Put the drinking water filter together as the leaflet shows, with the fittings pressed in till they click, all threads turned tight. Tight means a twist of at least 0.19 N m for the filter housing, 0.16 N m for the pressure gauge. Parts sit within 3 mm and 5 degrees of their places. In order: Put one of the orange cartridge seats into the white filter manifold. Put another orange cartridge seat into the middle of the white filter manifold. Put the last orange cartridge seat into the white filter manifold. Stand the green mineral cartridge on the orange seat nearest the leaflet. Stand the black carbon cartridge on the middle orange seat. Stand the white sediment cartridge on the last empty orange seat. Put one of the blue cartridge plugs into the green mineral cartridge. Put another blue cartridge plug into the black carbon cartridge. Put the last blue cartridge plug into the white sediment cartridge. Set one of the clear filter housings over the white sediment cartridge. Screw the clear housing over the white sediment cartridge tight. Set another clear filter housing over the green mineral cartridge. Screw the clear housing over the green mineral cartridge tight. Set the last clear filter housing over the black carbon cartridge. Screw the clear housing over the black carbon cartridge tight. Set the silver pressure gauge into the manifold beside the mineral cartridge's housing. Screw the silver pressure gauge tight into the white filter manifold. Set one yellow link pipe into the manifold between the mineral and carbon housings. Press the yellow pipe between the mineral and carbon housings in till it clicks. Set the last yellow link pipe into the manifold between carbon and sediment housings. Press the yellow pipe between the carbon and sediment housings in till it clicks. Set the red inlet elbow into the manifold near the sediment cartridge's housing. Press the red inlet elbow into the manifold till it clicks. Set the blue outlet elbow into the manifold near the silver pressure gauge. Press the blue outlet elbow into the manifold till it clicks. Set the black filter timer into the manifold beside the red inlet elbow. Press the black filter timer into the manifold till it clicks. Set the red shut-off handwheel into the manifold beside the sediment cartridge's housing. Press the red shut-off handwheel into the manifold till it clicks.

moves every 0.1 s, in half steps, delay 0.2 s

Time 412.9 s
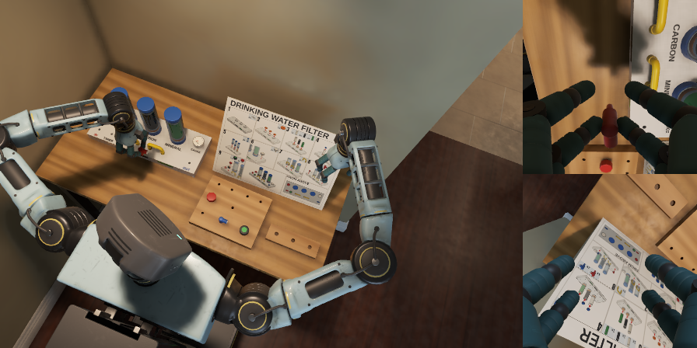C565 R569753372500600500405500469060t519462631i519538631m481538631r481462631e572710296 L410787409500600499538500592025t518520631i519480631m481487630r481513630e349721363

L381502588502498501500
L382500587502498501500
L382500587
L383506585501496503500
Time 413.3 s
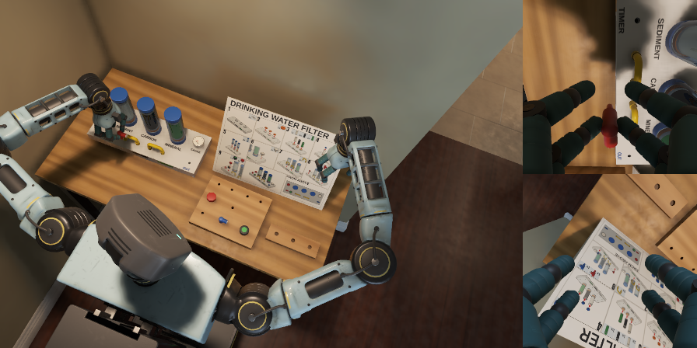C565 R569753372500600500405500469060t519462631i519538631m481538631r481462631e572710296 L392787423501600499537500593025t518520631i519480631m481487630r481513630e347723361

L386518582e529492530
L405548570
L424574555
L453584532
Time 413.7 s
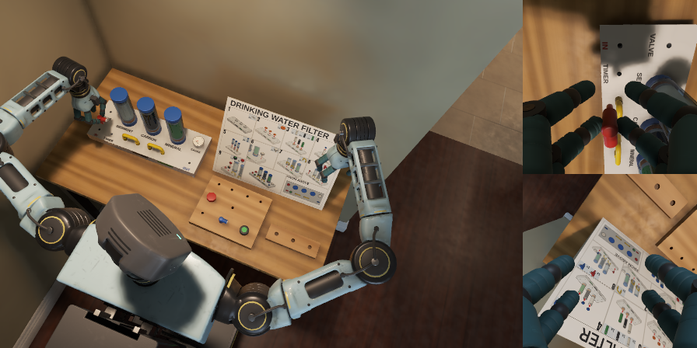C565 R569753372500600500405500469060t519462631i519538631m481538631r481462631e572711296 L374790437501600499536501593025t518520631i519480631m481487630r481513630e351723365

L474576515
L489550504
hold
L499508497
